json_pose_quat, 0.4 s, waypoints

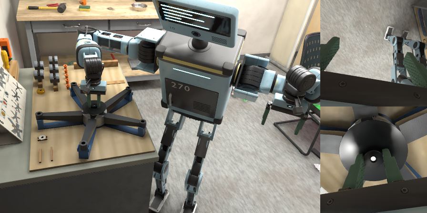R 322 -398 108, 1 -1 -100, 42 -91 1, 30. L 297 398 275, 0 0 -100, 0 -100 0, 110. Base. Camera 1276 240 930, -77 -25 -58, -37 92 9
{"right": {"position": [0.322, -0.398, 0.108], "rotation": [0.004, 0.976, 0.216, 0.005], "gripper": 0.030}, "left": {"position": [0.297, 0.398, 0.275], "rotation": [0.000, 1.000, 0.000, 0.000], "gripper": 0.110}, "base": [0.000, 0.000, 0.000]}

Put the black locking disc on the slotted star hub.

{"right": {"position": [0.321, -0.397, 0.084], "gripper": 0.046}, "left": {"position": [0.298, 0.398, 0.275]}}
